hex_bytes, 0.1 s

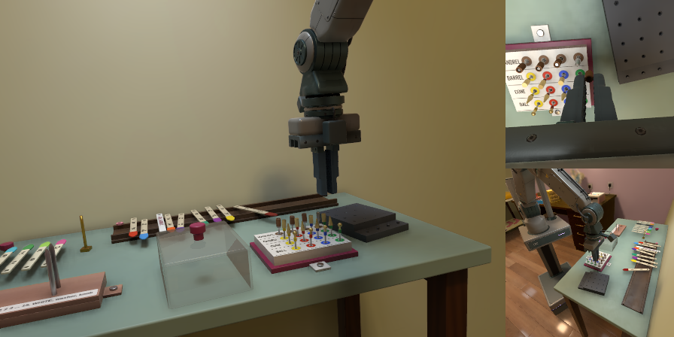R 116 138 609, 0 100 0, 96 0 30, 8. Camera 232, -1 16 99, 100 8 0

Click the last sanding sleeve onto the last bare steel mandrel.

7FF7D68217FF7FF80CEF3
